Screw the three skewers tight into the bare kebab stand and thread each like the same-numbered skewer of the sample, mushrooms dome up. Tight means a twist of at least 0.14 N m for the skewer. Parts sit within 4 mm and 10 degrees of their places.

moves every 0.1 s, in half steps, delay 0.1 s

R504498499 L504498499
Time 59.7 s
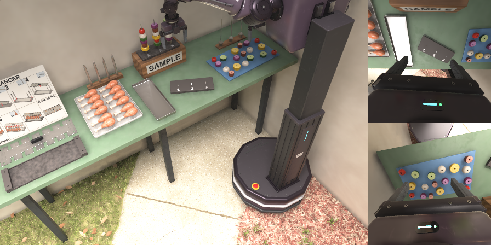C549 R585765628500600500411500454110e658741583 L470743591500600500589500546110e490637528

B500502502
B502508507
B503516514
R495500497 B504525521
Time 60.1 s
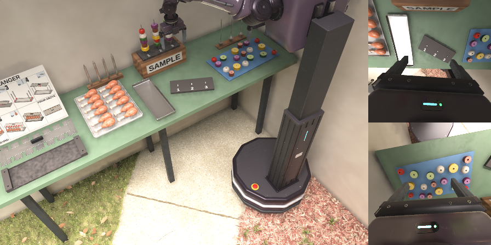C549 R583765627500600500412500453110e656741583 L468742589500600500588500547110e489637527

B505532527
B507539532
B507544536
B507548540
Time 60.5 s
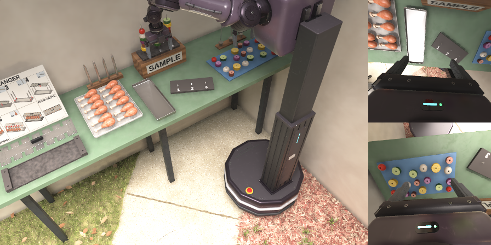C549 R560765619500600500416500445110e639741582 L449743570500600500584500555110e477637512

B508551543
B508553545
B508554546
B508553546
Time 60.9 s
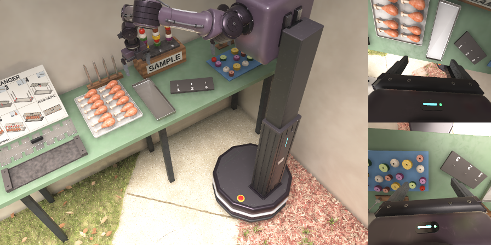C549 R528765602500600500424500435110e612741576 L424743539500600500576500565110e461637486

B508551544
B507549541
B507545537
B506539533
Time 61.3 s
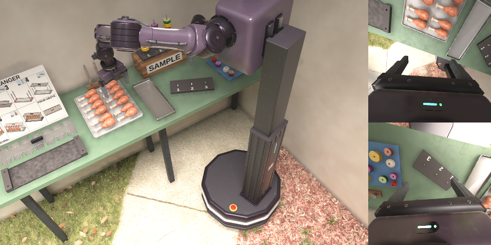C549 R498765582501600500434500425110e586741567 L405743505500600500566500575110e448637457

B506533528
B505526522
B503518516
B502510509
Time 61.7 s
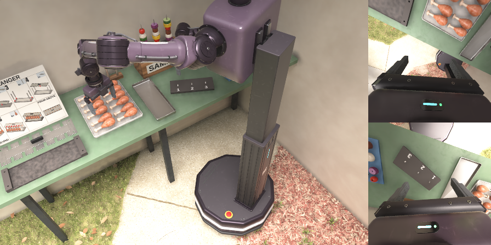C549 R482765567501600500440500420110e569741559 L395743484500600500560500580110e441637437

hold
hold
hold
hold
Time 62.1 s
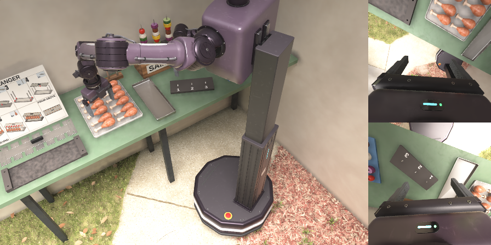C549 R481765567500600500441500420110e566741558 L395743482500600500559500580110e440637434

hold
hold
R501498502502498501500
R497498511505492505500 L505496503
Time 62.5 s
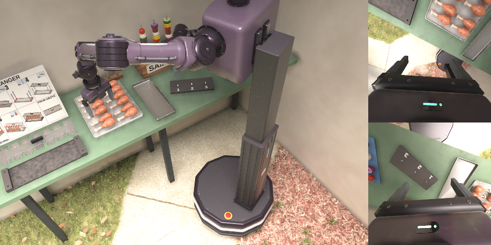C549 R480765566500600500441500419110e566741558 L394743481500600500559500581110e440637434

R485496522512484507500
R474494534521476511500
R462492543529466515500
R452488547533456516500
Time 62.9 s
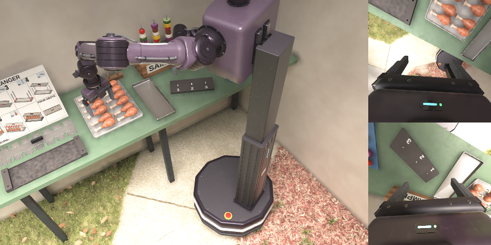C549 R476764572492599512453508412110e565740563 L394743482500600500559500581110e440637434

R447484551539446517500
R444482554543438516500
R446484555546432511500
R453488558547428506500
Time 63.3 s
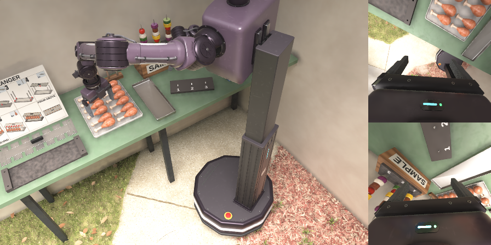C549 R463761583471589534492533406110e564737581 L394743482500600500559500581110e440637434

R464494559547426498500
R481502563547424490500e504436596
R500512572543426481500e512426594
R524522585538430472500e520418586
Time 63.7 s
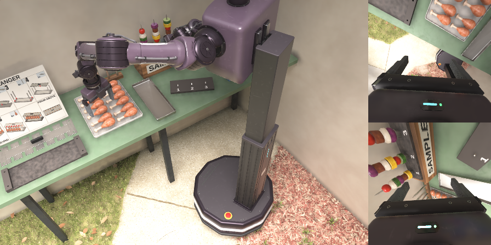C549 R456761597452577542543563435110e565725603 L394743482500600500559500581110e440637434

R549528595534436464500e528414577
R575528605529446460500e533412566
R595522614521454455500e538412552
R614516613513464453500e543414540
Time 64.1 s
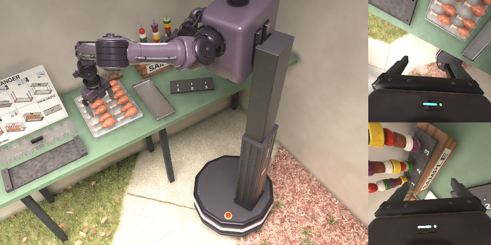C549 R468767619455580540581555479110e571705621 L394743482500600500559500581110e440637434

R629508607506474453500e542422528
R635500597501482456500e544430518
R633492583498490459500e542438512
R626488565495494464500e536448505
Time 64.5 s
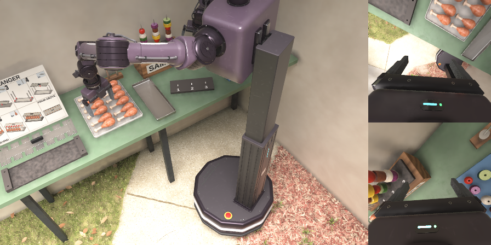C549 R496768642478590536597525498110e583687628 L394743482500600500559500581110e440637434

R614486549492498471500e535462499
R596486535492502477500e528474497
R574488522492502484500e520480497
R551490514495502489500e508486498
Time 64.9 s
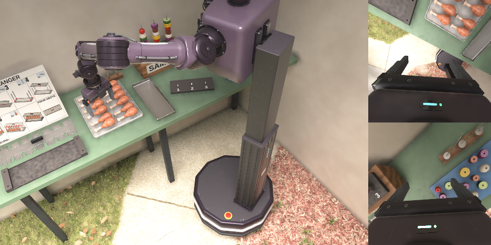C549 R519765652496595531600504499110e592677628 L394743482500600500559500581110e440637434

R528494505498502492500
R510498499
R502498499
hold
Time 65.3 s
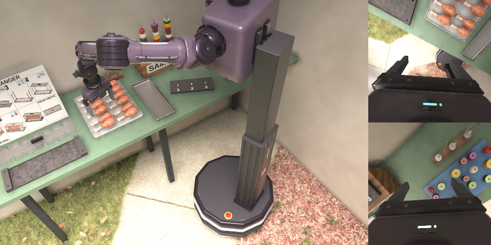C549 R524765654501596529600500498110e594675627 L394743482500600500559500581110e440637434

hold
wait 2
R503498497
hold
hold
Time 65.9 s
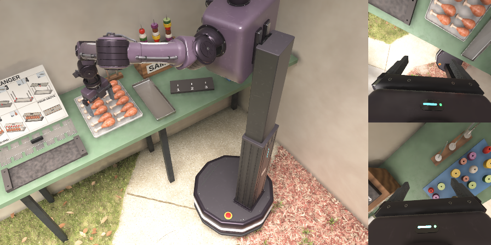C549 R524764654501596529600500498110e594675627 L394743482500600500559500581110e440637434

R504498499498502501460
R508496506496510501460
R513492519494522502460
R519490532488540503500
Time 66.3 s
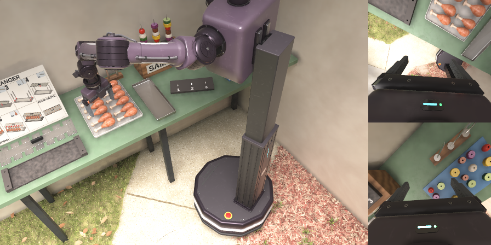C549 R525764655502596527600500492110e594675627 L394743482500600500559500581110e440637434

R526486545483554505460
R530484552479562507460
R532484554480566509460
R530482552482564511461
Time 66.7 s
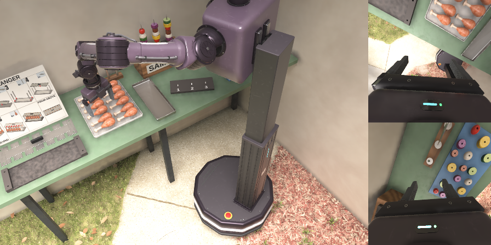C549 R531761666506599512587500452057e592675628 L394743482500600500559500581110e440637434

R527484547487558512500
R522488536490544509500
R514490523493530506500
R506494509
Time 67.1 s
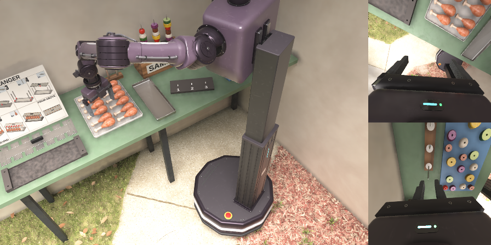C549 R536758675501600500562499422025e590675629 L394743482500600500559500581110e440637434

R502498501501504502500
R501498498
hold
R501500498
